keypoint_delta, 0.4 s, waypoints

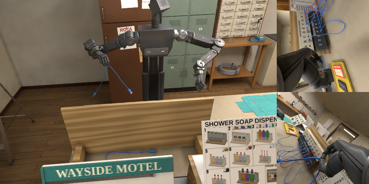R -237 616 1288, 29 91 -31, 63 -42 -66, 0, tips 15 34 92, 17 44 93, 5 38 53, -8 36 47, -18 36 42. L 446 832 1279, 51 68 -53, 72 0 69, 15, tips 14 -20 91, 14 -59 92, 5 -36 63, -8 -34 55, -18 -33 50. Base. Camera 1019, -2 54 84, 100 4 0

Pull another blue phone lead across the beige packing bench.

Rt502513492i501489492m500500500r499500499l501499501 L500500500t500500500i500501500m500500499r500500500l500500500 B500500500
